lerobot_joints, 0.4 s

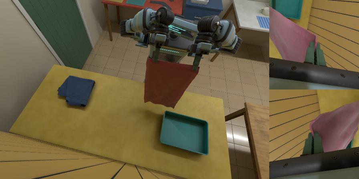R joints 160 18 -77 70 84 -100 -39, 552 -102 610, 71 2 -70, -70 -2 -71, 3. L joints 162 18 -82 71 87 -99 -36, 548 103 607, 71 2 -71, 71 2 71, 3. Torso joints 408. Base. Camera 1019 -114 1126, -46 -9 -88, -24 97 3
{"right_j1.pos": 159.8, "right_j2.pos": 17.7, "right_j3.pos": -77.0, "right_j4.pos": 70.5, "right_j5.pos": 84.5, "right_j6.pos": -100.1, "right_j7.pos": -38.9, "right_grip.pos": 2, "left_j1.pos": 162.4, "left_j2.pos": 17.7, "left_j3.pos": -81.7, "left_j4.pos": 71.1, "left_j5.pos": 87.4, "left_j6.pos": -99.1, "left_j7.pos": -35.5, "left_grip.pos": 3, "t1.pos": 408.1, "forward.pos": 0.0, "left.pos": 0.0, "turn_left.pos": 0.0}

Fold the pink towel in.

{"right_j1.pos": 159.7, "right_j2.pos": 17.8, "right_j3.pos": -77.1, "right_j4.pos": 70.6, "right_j5.pos": 84.4, "right_j6.pos": -100.2, "right_j7.pos": -38.9, "right_grip.pos": 0, "left_j1.pos": 162.3, "left_j2.pos": 17.8, "left_j3.pos": -81.8, "left_j4.pos": 71.0, "left_j5.pos": 87.4, "left_j6.pos": -99.2, "left_j7.pos": -35.5, "left_grip.pos": 0, "t1.pos": 408.1, "forward.pos": 20.1, "left.pos": -64.7, "turn_left.pos": 0.2}
